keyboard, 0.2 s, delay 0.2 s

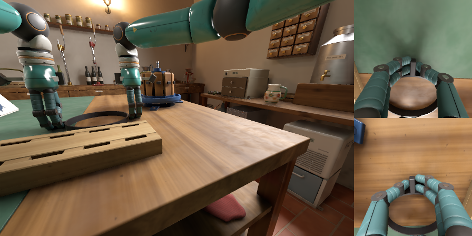R -148 119 436, 0 100 0, 46 0 -89, 10, tips 0 -15 146, 12 13 146, -12 12 147. L -335 119 340, 0 100 0, -46 0 89, 7, tips 0 12 145, 12 -12 147, -12 -12 146. Base. Head -27 17. Camera 136, 0 30 96, 100 0 0

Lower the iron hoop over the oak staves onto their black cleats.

R> r16 s2 x10 thumb 0 6 -2 index 0 -4 -2 middle 0 -5 -1 L> r16 s2 x7
